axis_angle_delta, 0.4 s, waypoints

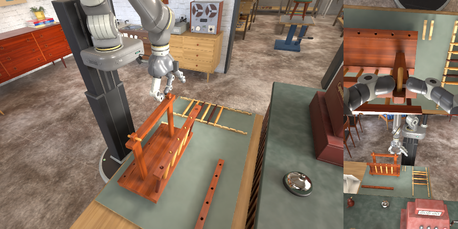R 482 -112 1106, -1 0 -100, -13 99 0, 15, tips 0 -20 158, 30 124 158, 0 18 160, -30 124 157. Base. Camera 856 -586 1500, -45 63 -64, 83 55 -5

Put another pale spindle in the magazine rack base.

position: -3.7 -0.4 0.0; gripper: 1.5; thumb: 0.0 0.0 0.0; index: 0.0 0.1 0.0; middle: 0.0 0.0 0.0; ring: 0.0 0.0 0.0
base: 0.0 0.0 0.0
